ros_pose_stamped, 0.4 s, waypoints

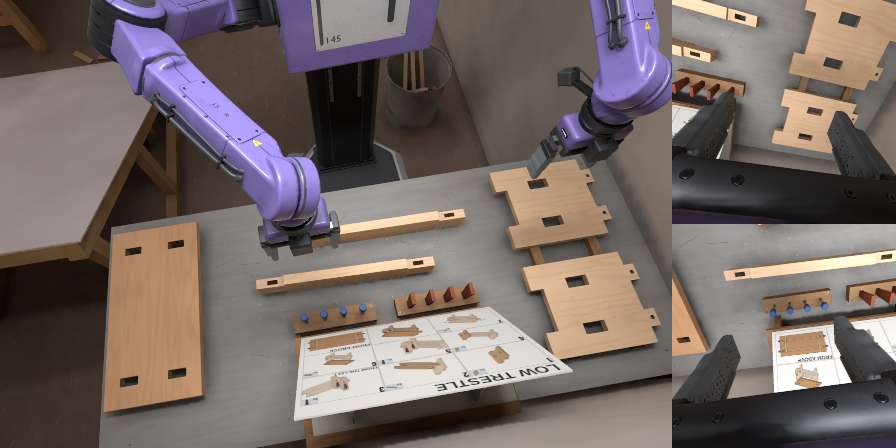R 564 -201 361, 0 0 -100, 0 100 0, 94. L 516 279 375, 0 0 -100, 0 100 0, 94. Base. Camera 819 -171 1031, -39 4 -92, 20 98 -4
right_pose: {position: {x: 0.5637, y: -0.2010, z: 0.3607}, orientation: {x: 0.001, y: 1.000, z: 0.000, w: 0.001}}
right_gripper: {position: 0.0940}
left_pose: {position: {x: 0.5163, y: 0.2794, z: 0.3750}, orientation: {x: 0.000, y: 1.000, z: 0.000, w: 0.000}}
left_gripper: {position: 0.0940}
base: {forward: 0.0000, left: 0.0000, turn_left: 0.000}

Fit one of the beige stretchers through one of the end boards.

right_pose: {position: {x: 0.5636, y: -0.2014, z: 0.3607}, orientation: {x: 0.001, y: 1.000, z: 0.000, w: 0.001}}
left_pose: {position: {x: 0.4911, y: 0.2704, z: 0.3379}, orientation: {x: -0.128, y: 0.984, z: -0.104, w: -0.072}}
